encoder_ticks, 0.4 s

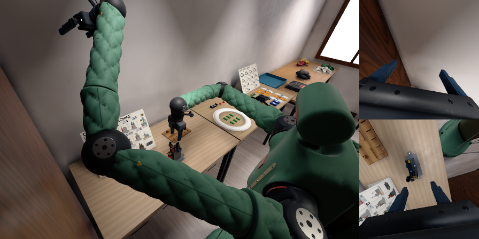R joints 84 42 -77 124 -90 100 18, 618 -99 273, 1 0 -100, -90 44 -1, 58. L joints 109 18 -67 71 42 -90 37, 1007 77 787, 87 18 -47, 7 -97 -24, 110. Torso joints 747. Base. Camera 297 570 950, 33 -73 -60, -89 -46 6
3003,2526,1174,3460,1028,3188,2251,58,3284,2257,1289,2855,2528,1027,2470,110,747,0,0,2048

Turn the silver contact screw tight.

3002,2526,1174,3464,1029,3189,2254,60,3283,2257,1289,2856,2528,1027,2470,110,747,0,0,2048
